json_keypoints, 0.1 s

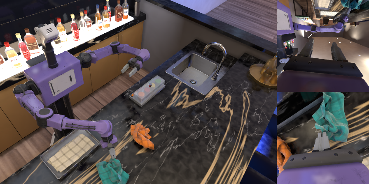R 734 -99 110, 49 -15 -86, -33 -94 -3, 3. L 446 315 347, 6 -98 -21, 99 3 15, 60. Base. Camera 1121 -455 1261, -40 55 -73, 75 65 8
{"right": {"points": [674.8, -81.7, 213.0, 737.5, -88.7, 110.3, 730.1, -110.0, 109.7]}, "left": {"points": [438.9, 432.6, 371.5, 485.6, 316.6, 352.5, 406.7, 314.2, 340.7]}, "base": [0.0, 0.0, 0.000]}

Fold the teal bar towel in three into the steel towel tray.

{"right": {"points": [667.2, -89.4, 259.6, 736.0, -94.7, 160.9, 730.0, -114.7, 160.0]}, "left": {"points": [439.1, 432.6, 371.3, 485.8, 316.7, 352.2, 406.9, 314.3, 340.5]}}
